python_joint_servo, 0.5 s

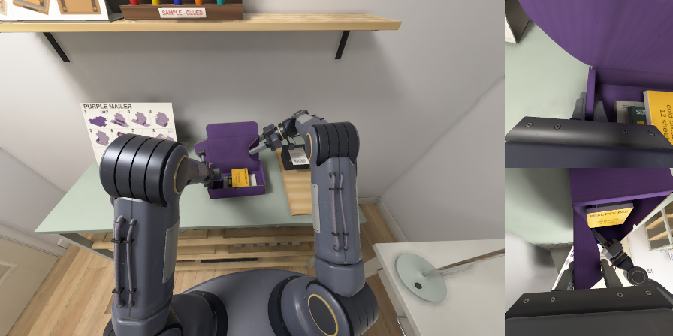R joints -15 50 -36 65 66 88 67, 595 -77 1003, 0 87 -50, -100 2 3, 44. L joints -45 47 -42 107 24 5 -10, 570 114 867, 58 -1 -81, -2 -100 0, 9. Torso joints 457. Base. Camera 52 -10 1470, 67 -8 -74, -12 -99 0
right.servo_j([-0.263, 0.873, -0.622, 1.139, 1.143, 1.540, 1.171])
right.gripper.move(0.044)
left.servo_j([-0.785, 0.814, -0.736, 1.863, 0.414, 0.083, -0.167])
left.gripper.move(0.009)
torso.move(0.457)
base.move(0.000, 0.000, 0.000)

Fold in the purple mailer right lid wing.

right.servo_j([-0.263, 0.875, -0.619, 1.137, 1.150, 1.515, 1.144])
right.gripper.move(0.022)
left.servo_j([-0.782, 0.814, -0.735, 1.862, 0.413, 0.084, -0.169])
left.gripper.move(0.020)
